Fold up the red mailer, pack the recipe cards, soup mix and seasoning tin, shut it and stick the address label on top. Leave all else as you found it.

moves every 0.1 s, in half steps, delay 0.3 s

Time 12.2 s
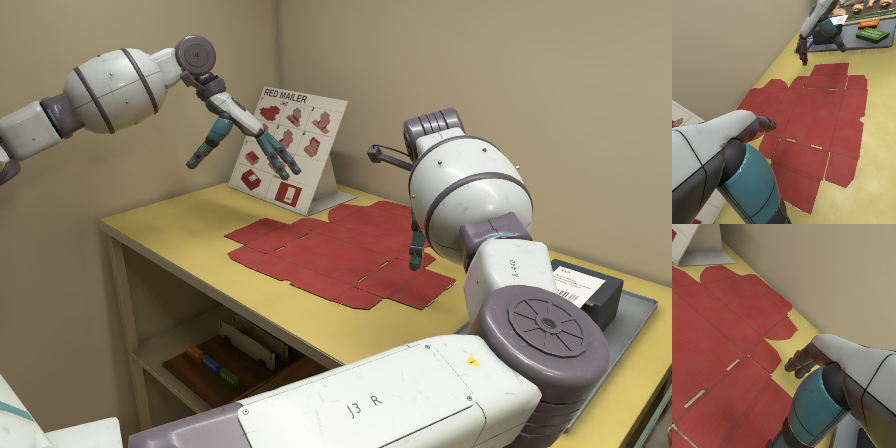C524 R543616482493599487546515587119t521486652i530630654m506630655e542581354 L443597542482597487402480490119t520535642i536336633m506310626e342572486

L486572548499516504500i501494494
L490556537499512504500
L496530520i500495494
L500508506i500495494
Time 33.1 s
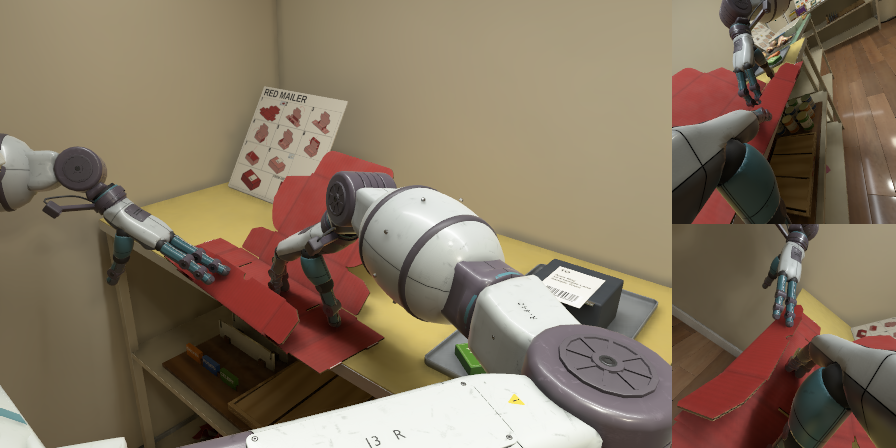C524 R487627459504600506429498570119t521489652i530630653m506631654e550580337 L413632482506600501402506521119t520536642i537323620m506303616e280573455

Rt501503501 Lm492505507
Rm503492502 Lm494507509
Rt501503500 Lm496509511
Lm497507509
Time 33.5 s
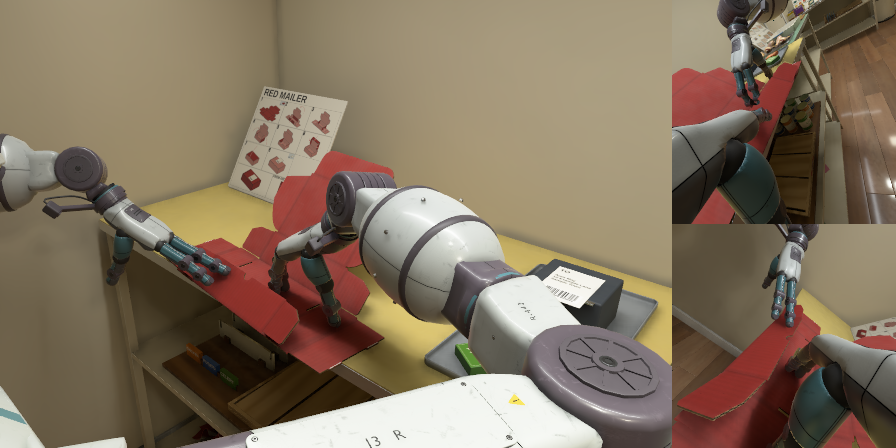C524 R487627459504600506429498570119t521489652i530630653m506631654e550580337 L413632482506600501403506522119t520536642i537323620m504303617e280573456

Lm498503504
Rt501504501 Lm499498498
Rm503491502 Lm498495494
Rm503491502 Lm498495493
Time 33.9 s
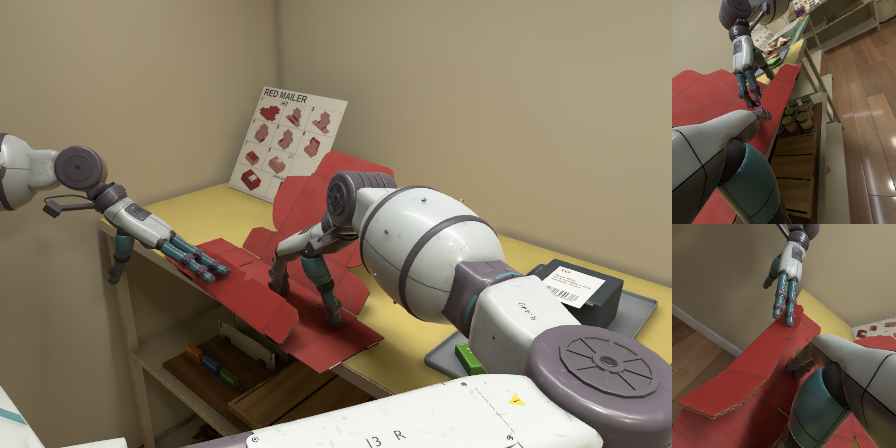C524 R487627459504600506429499570119t522489651i530630653m506632654e550580337 L414631482507600501403507522119t520536642i537323620m506306621e280573456

Lm496498496
Lm494506508
Rm503491502 Lm492512516
Lm491512516
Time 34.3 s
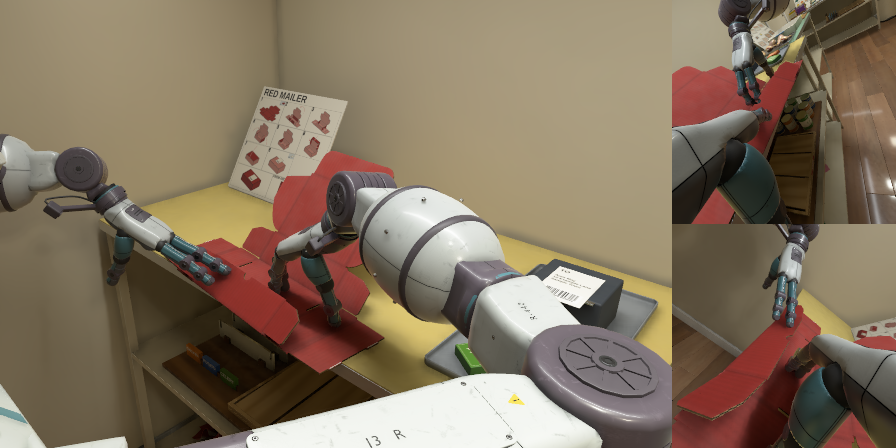C524 R487627459504600506429498570119t522488651i530630653m506631654e550580337 L413632482505600501402505521119t520536642i537323620m508300611e280573456

Lm490512515
Lm490513515
Rm503490502
Lm492513515
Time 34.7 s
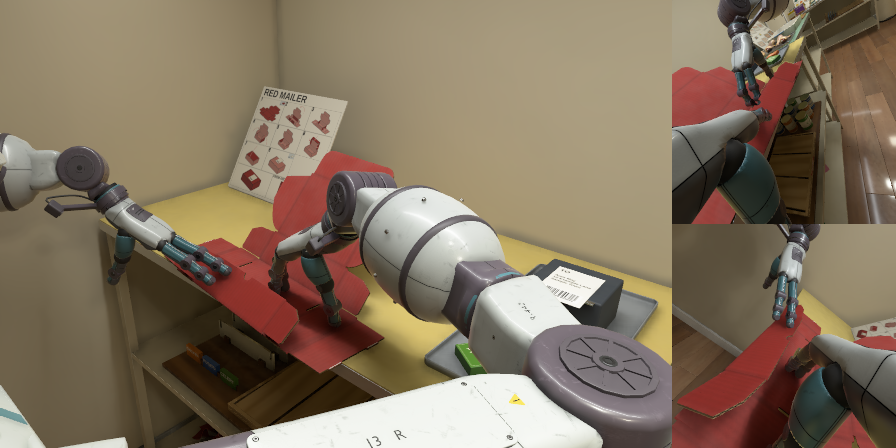C524 R487627459504600506429498570119t522489651i530630653m506631654e550580337 L414632482506600501402505522119t520536642i537323620m506303616e280573456

Lm493513515
L502520507m495513515
Rm503490502 L503524509m497513515
L503528509m498513515
L504530508m498513515
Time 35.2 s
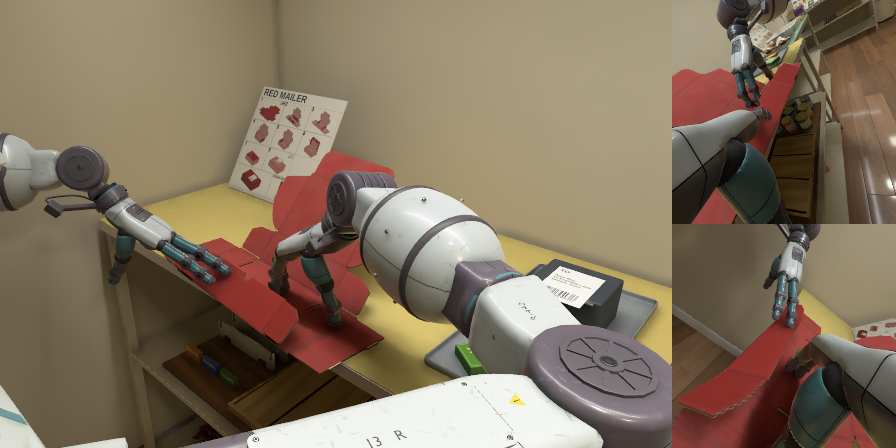C524 R487627459504600506428499570119t522489651i530630653m506631654e550580337 L414632482506600501403506522119t520536642i537323620m505304617e281573456

L502530507m496512515
Lm494512515
Rt501504501m502490502 Lm491513515
Lm488513515
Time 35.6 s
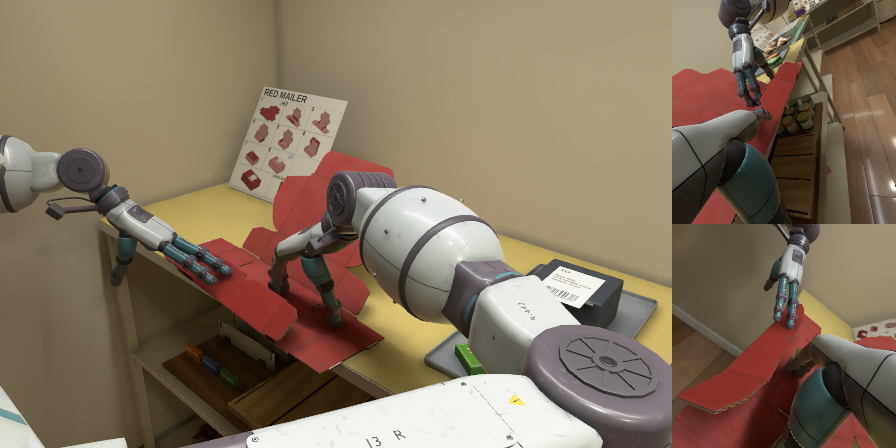C524 R487627459504600506428498570119t522489651i530630653m506631654e550580337 L415633483508600501403507522119t520536642i537323620m509304616e280573456

Lm486513515
hold
Lm487513515
Lm487513515
L503522505
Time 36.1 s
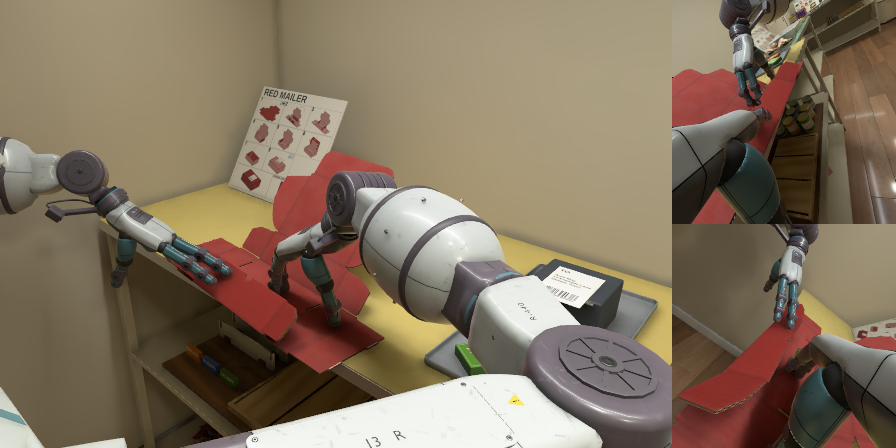C524 R487627459504600506428498570119t521489651i530630653m506630654e550580337 L414633482508600501403508522119t520536642i537323620m507303616e280573456

hold
Lm489513515
hold
Lm490513515
Rt502504501 Lm491513515
hold
Lm492513515
hold
Lm493513515
Rm503490503
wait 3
Rm503490502 Lm491512515
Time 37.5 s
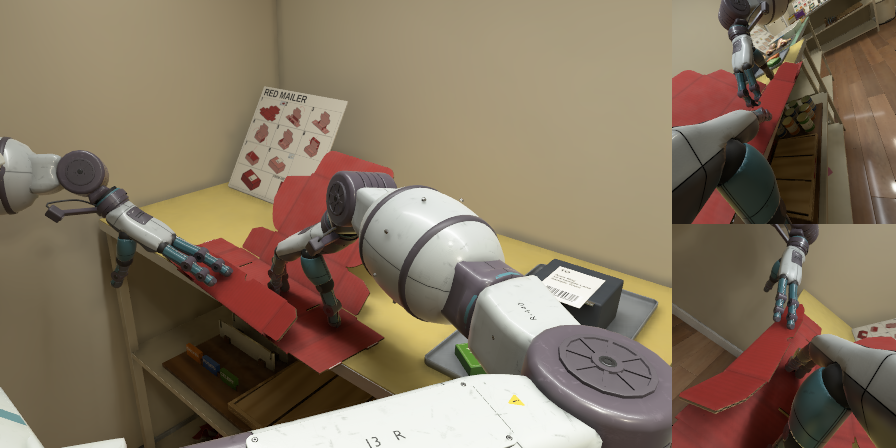C524 R487627459504600506428498570119t522490652i530630653m506630655e550581337 L414633482509600501403508522119t520536642i537323620m507303616e280573456

hold
Lm490513515
Lm490513515
Lm489513515
Rm503490501
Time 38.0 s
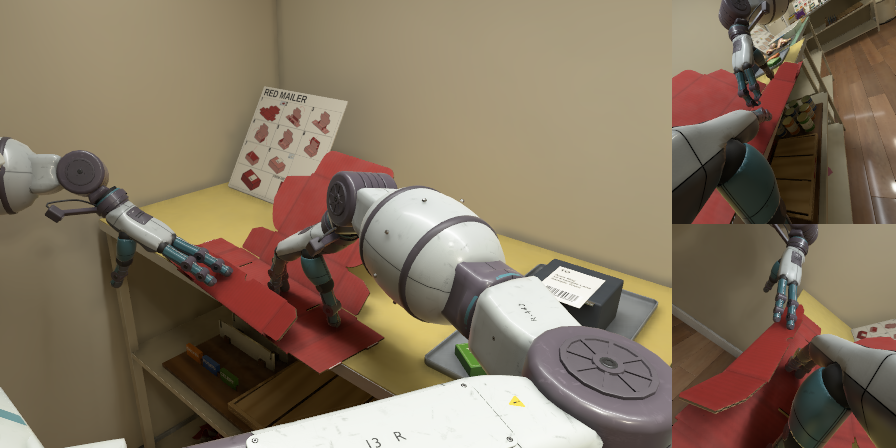C524 R487627459503600506428498570119t522490652i530630653m506630655e550581337 L414633482508600501403508522119t520536642i537323620m507303616e280573456

hold
Rm503491501
Lm489513515
hold
hold
hold
hold
Rm502492502
hold
Lm490513515
hold
Rm502493502
hold
hold
Lm491513515
hold
hold
hold
hold
hold
Rm501493502
hold
Rm501494502
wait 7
Rt502502501 L502500520498502520500m492513515
L499480529498510520500
Rm502494502 L489470520499508516500m492513515
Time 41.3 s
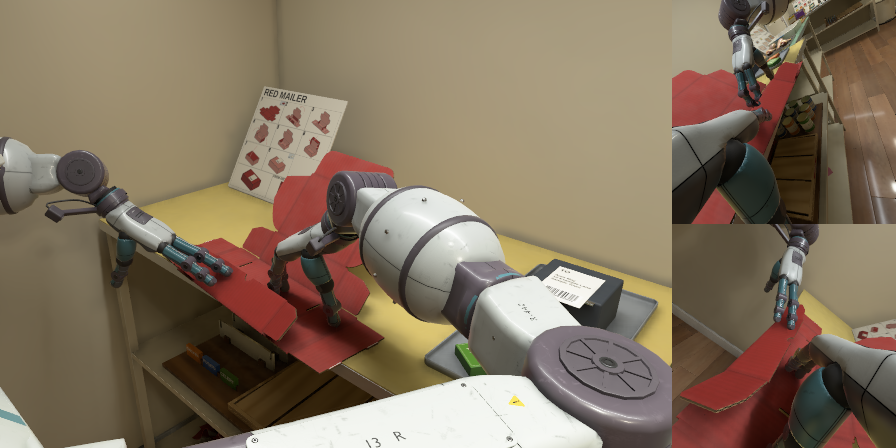C524 R487627459504600506428498569119t522490652i530630653m506630654e550581337 L414633482509600501403508523119t520536642i537323620m506303616e280573456

L477470501498502512500m493512512
Rm501495502 L464480482498498506500m497510511
Rt501502500 L456496467496498501500m504503504
Rt501501500 L457512465496498499500m511494495
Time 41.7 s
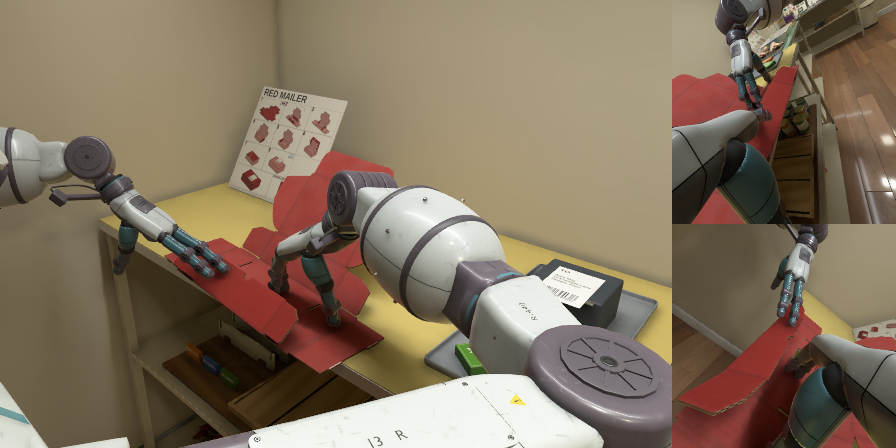C524 R487627459503600506428498569119t523490652i530630653m507630654e550580337 L413627485504600501405504530119t520536642i537323620m501313629e282574457

Rm500495502 L461512472497498497500m511489489e461472458
Rt501502500 L465480491m503492492
Rm500496502 L472444514500502500500m498496495
Rt500502500 L483444551504506506500m496497497
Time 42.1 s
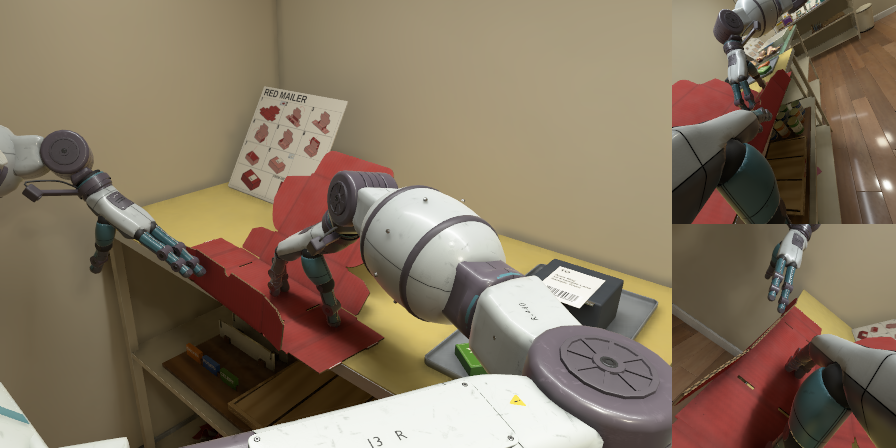C524 R487627459503600506428498569119t523490652i530630653m507630655e550580337 L404626478505600499404505529119t520536642i537323620m507315632e273567448

L494462589508510509500m498500500
L498476607509512511500m499501501
Rt501502501 L500478609510514514500m500499498
Rm500496501 L500476608511514512500m500496495
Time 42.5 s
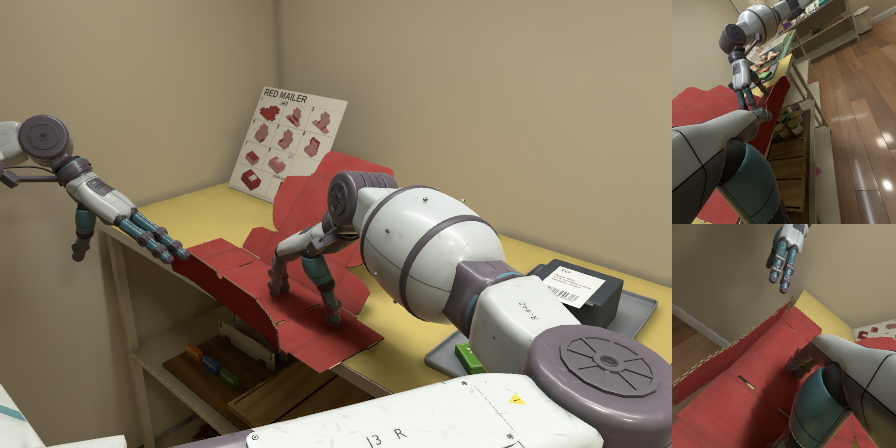C524 R487627459503600506428498569119t522491652i530630653m506630655e550580337 L398616484504600502405504532119t520536642i537323620m507308623e274567449

L502478608513512513500m500495493
L508482608513512513500
L522486604512512515500m500498498
L546496595514512515500m500497496
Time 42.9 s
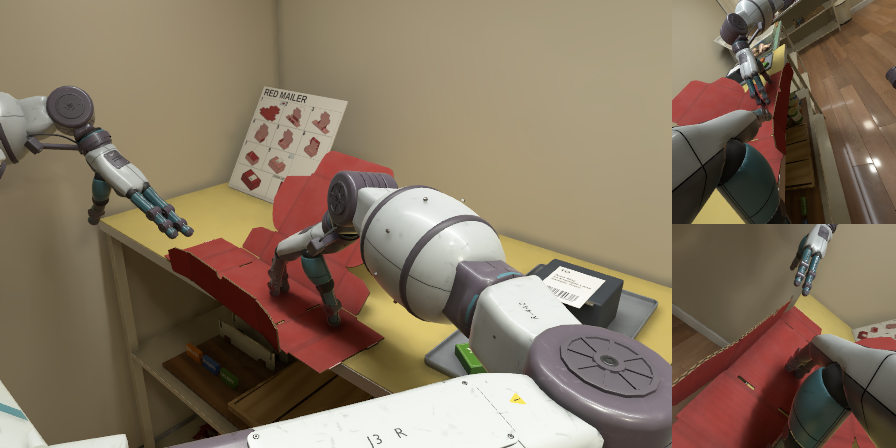C524 R487627459503600506428498569119t522490652i530630653m506630655e550580337 L397611507497600508409494541119t520536642i537323620m507309625e286574461

Rt500503500 L568506588515514513500
Rm500497501 L580510581515514513500m500501502e618524558
L586512579515512513500m500503504e622510553
Rm500497502 L586512577515512513500m500502503e622506545
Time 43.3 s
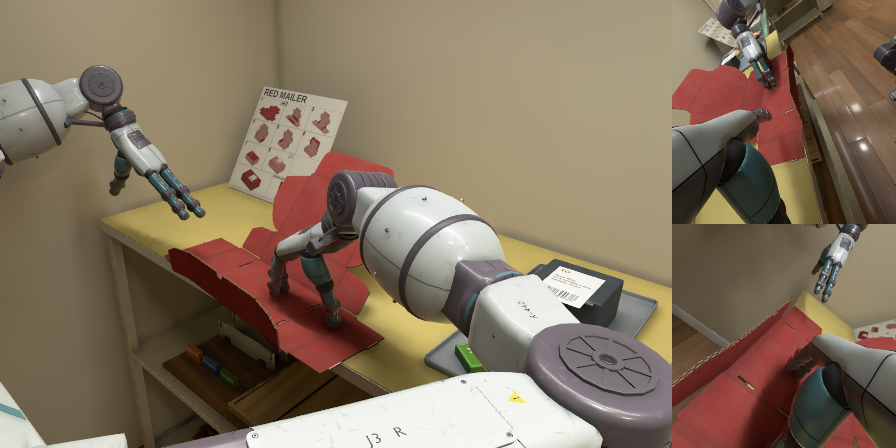C524 R487627459503600506428498569119t522490652i530630653m506630654e550580337 L402608528490598518414482548119t520536642i537323620m507307622e307582474

L585514574513512511500m500498498e617504535
L583518568513512511500e611500526
L580522556511510510500e603496519
L571530528508506507500e572502511
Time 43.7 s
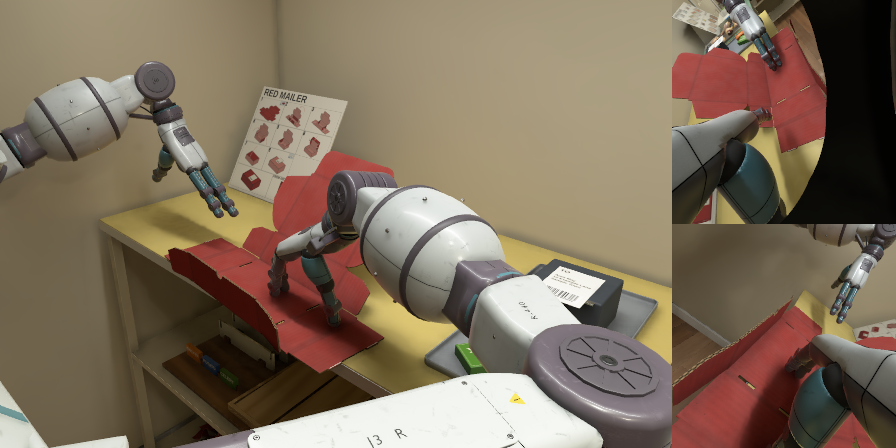C524 R487627459503600506428499569119t522490651i530630653m506630654e550580337 L419609545484595527421471554119t520536642i537323620m507309625e332584484

L561538499
L556544485504502501500
L549542480
Rt500503501 L520530477502498501500
